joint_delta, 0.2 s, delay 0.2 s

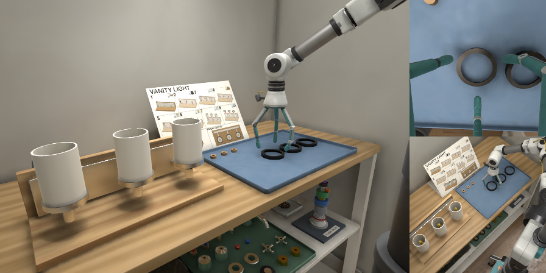R joints 80 69 -115 80 -88 56 -41, 464 -472 50, 0 0 -100, -62 -78 0, 99, tips 0 -56 199, 48 28 199, -49 28 200. Torso joints 517. Base. Camera 36 349 369, 66 -69 -30, -73 -68 -3

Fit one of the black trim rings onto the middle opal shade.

R466472487465514457492501t500500500i500500500m499500500 T502 B500500500
